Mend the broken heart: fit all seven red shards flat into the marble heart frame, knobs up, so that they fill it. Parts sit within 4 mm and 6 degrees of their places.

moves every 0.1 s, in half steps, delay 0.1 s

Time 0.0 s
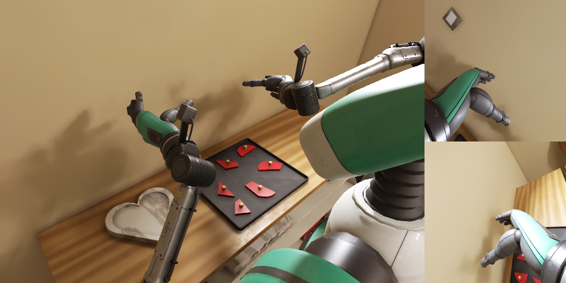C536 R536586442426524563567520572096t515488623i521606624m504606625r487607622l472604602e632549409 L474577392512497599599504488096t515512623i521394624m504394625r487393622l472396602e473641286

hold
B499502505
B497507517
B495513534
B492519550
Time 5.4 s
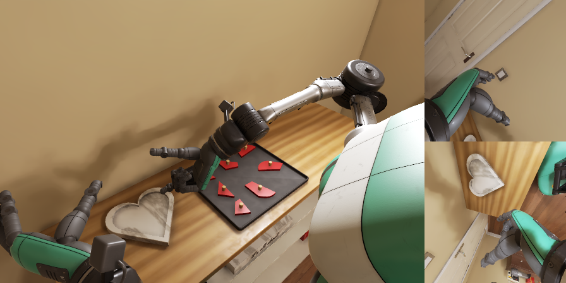C536 R474604360402506481507600493072t515488623i515605624m506544574r490540566l479539560e592574410 L443577320471497596595504529096t515512623i521394624m504394625r487393622l472396602e486641223

R490392480364508532500
R493378517362512533500
R500378557359516535500
R508388599357520534500
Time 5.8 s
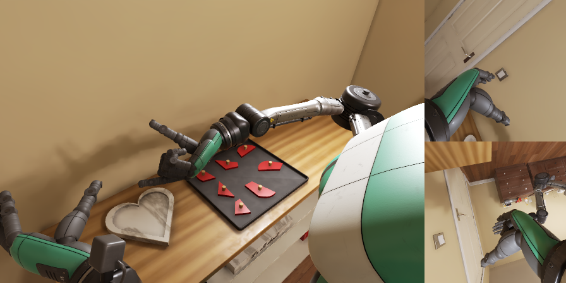C536 R472582356404473498487554417072t515488623i515605624m506544574r490540566l479539560e597591411 L443577320471497596595504529096t515512623i521394624m504394625r487393622l472396602e486641223

R518412635355524534500
R527444664357528534500
R535484682360532533500
R544528687362536529500e511594461
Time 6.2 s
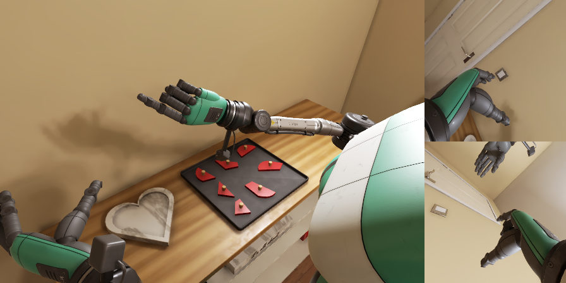C536 R476564387416475549469447421072t515488623i515605624m506544574r490540566l479539560e602615405 L443577320471497596596504529096t515512623i521394624m504394625r487393622l472396602e486641223

R552570681365538526500e510584459
R557608663372540521500e508576457
R560638637379542518500e505572452
R560660605386542513500e501566451
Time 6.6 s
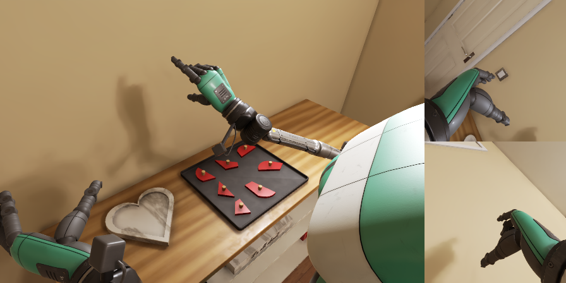C536 R487581422433520572473404502072t515488623i515605624m506544574r490540566l479539560e604631396 L443577320471497596595504529096t515512623i521394624m504394625r487393622l472396602e486641223

R558668572393540509500e499558453
R559670544397536505500e498552455
R559660523401536506500e499544459
R558648505409534506500e501536462
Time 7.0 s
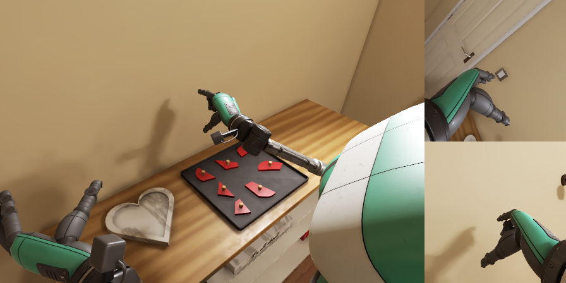C536 R500616435447565555489431571072t515488623i515605624m506544574r490540566l479539560e605642387 L443577320471497596595504529096t515512623i521394624m504394625r487393622l472396602e486641223

R553628489420532503500e500528465
R547610476431528501500e500524469
R540588471441524499500e498518475
R532570471452518497500e497514481
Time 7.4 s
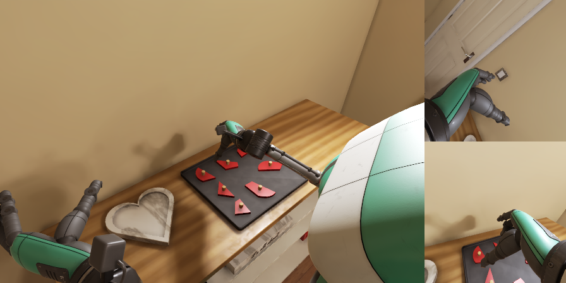C536 R510641431453585525509477597072t515488623i515605624m506544574r490540566l479539560e605647380 L444577320471497596595504529096t515512623i521394624m504394625r487393622l472396602e486641223

R525550476464514497500e499510486
R517534483476510498500e498508491
R510518490486506497500e499504496
hold
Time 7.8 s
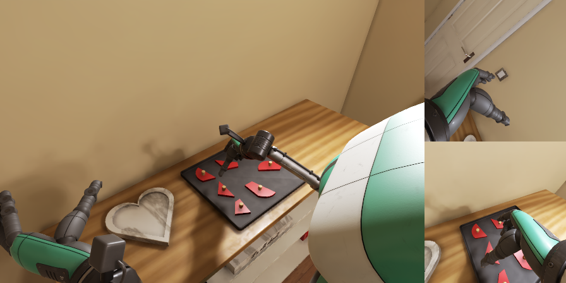C536 R515651426455589509518499598072t515488623i515605624m506544574r490540566l479539560e605649377 L443577320471497596595504529096t515512623i521394624m504394625r487393622l472396602e486641223

hold
hold
hold
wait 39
R506500511t500502501i500494502
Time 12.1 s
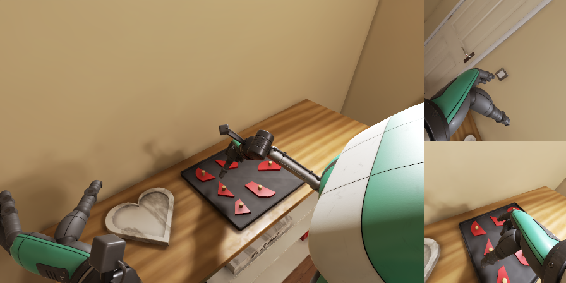C536 R515652426456589508518500598072t515488623i515605624m506544574r490540566l479539560e605649377 L443577320471497596595504529096t515512623i521394624m504394625r487393622l472396602e486641223

R513500529t500507502i500487502
R521500551t500512501i500484501
R530498569t500513501i500488500
R537500584i500490500e511490508
